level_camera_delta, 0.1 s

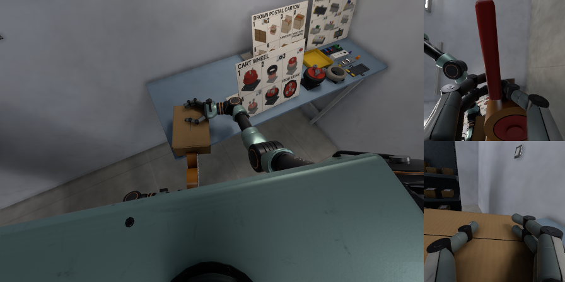R -120 598 444, -99 12 -6, -8 -15 99, 58, tips 0 -37 146, 12 38 147, -12 39 147. L -87 666 62, 99 2 12, -1 100 -3, 17, tips 0 18 145, 12 -18 146, -12 -15 145. Base. Camera 716, 0 90 43, 100 0 0

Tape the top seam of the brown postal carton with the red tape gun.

R500505498500500500505t500495500i500500500m500499500 L500482506501499500485t500481492i500515495m500509496 B500500500
